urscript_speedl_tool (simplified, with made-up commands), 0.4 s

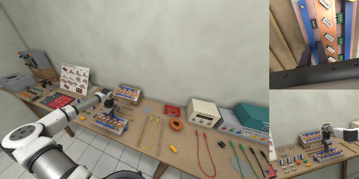R -179 592 455, 0 100 0, -37 0 -93, 17. Base. Camera 637, 0 59 81, 100 0 0

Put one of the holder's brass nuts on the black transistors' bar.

speedl(in_tool([0.007, -0.003, -0.045, 0.00, 0.00, -0.20]), a=5)
rq_move(177)
set_base([0.000, 0.000, 0.000])
